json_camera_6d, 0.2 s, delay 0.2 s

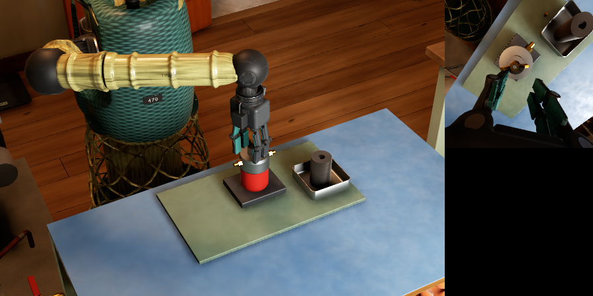R 69 1 1797, 4 77 63, 76 39 -52, 49. Camera 2171, -3 -78 -63
{"arm": {"position": [0.069, 0.001, 1.797], "rotation": [0.645, -0.504, 0.574, 0.763, 0.387, -0.518], "gripper": 0.049}}

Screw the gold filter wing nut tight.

{"arm": {"position": [0.087, -0.020, 1.821], "rotation": [0.605, -0.522, 0.602, 0.796, 0.367, -0.482], "gripper": 0.050}}
